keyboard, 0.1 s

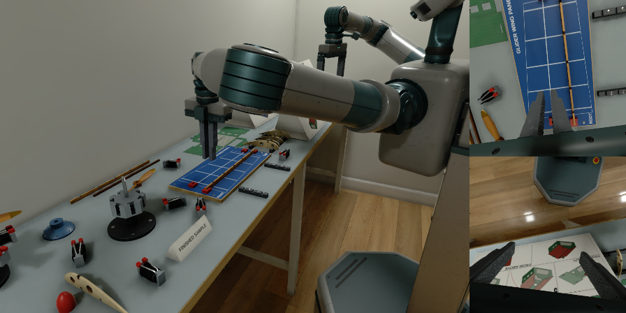R 377 245 1238, 0 100 0, -75 0 -66, 128. L -85 358 832, -3 100 3, 87 5 -48, 13. Base. Camera 433, -1 40 92, 100 2 0

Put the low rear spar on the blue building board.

L> a23 s8 j1
